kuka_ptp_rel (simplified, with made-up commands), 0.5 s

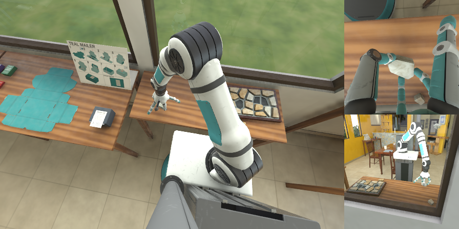R joints -44 44 110 0 26 11, 410 342 68, 0 0 -100, 84 54 0, 55, tips 0 -35 146, 108 -35 134, 23 30 146, -20 27 146, -111 -36 130. Torso joints 753. Base. Camera -1 200 894, 38 7 -92, 17 -98 0

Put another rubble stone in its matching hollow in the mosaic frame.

PTP_REL {A1 13.76, A2 -5.48, A3 10.16, A4 -0.83, A5 -4.67, A6 -1.10}
GRIP(40.2)
